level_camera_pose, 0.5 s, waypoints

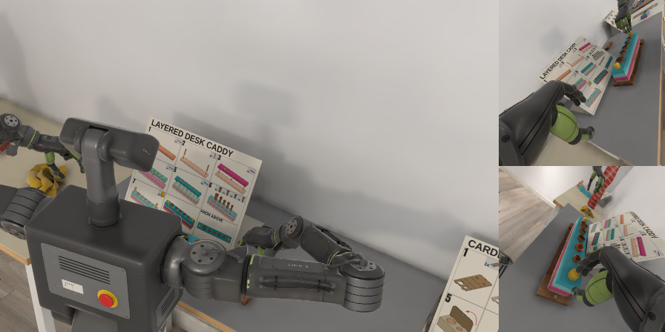R 59 1186 1277, -14 98 11, -76 -18 62, 28, tips 15 25 124, 24 68 124, 7 69 125, -10 40 66, -22 39 60. L -479 1121 1572, 35 94 1, -93 35 -15, 51, tips 15 -14 124, 23 -80 126, 7 -80 125, -10 -40 66, -21 -39 59. Base. Camera 1300, 3 57 82, 100 -4 0
R515797569486598511424482562028t500500500i500500500m500500500r500500500l500500500 L380780643535594501407535485051t500500500i500500500m500500500r500500500l500500500 B500500500

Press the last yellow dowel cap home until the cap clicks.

R515797570486598511424482562029i500501501l501500500 L381780644535594500407534485050
